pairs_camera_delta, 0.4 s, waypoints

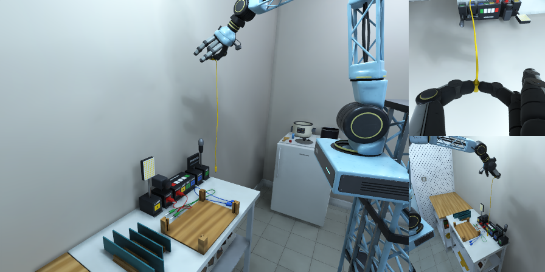R 38 -415 1185, -55 63 55, -62 13 -78, 6, tips 0 -17 158, 30 106 172, 0 12 161, -30 95 176. Camera 710, 1 -96 -28

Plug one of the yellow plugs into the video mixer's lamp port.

position x=+0 y=+0 z=+0 grip=-6 thumb thumb_x=+0 thumb_y=+21 thumb_z=-15 index index_x=+0 index_y=+2 index_z=-1 middle middle_x=+0 middle_y=-34 middle_z=-27 ring ring_x=+0 ring_y=+0 ring_z=+1
